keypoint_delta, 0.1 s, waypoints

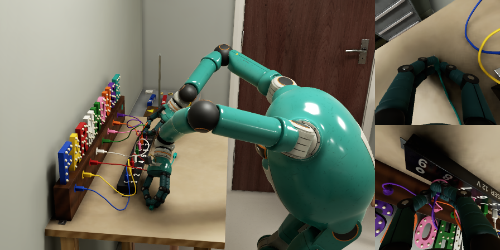R -142 831 1899, -70 72 -1, 36 34 -87, 0, tips 0 -9 145, 12 -5 141, -12 11 146. L -90 873 1434, -17 71 -69, -81 29 50, 6, tips 0 13 146, 12 -9 147, -12 -11 148. Base. Camera 1744, 1 39 92, 100 -3 0

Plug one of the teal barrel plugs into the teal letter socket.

R501504500499499500499500500t500524487i500490493m500467479 L500500499504499499496502503t500501500i500505500m500501498 B500500500
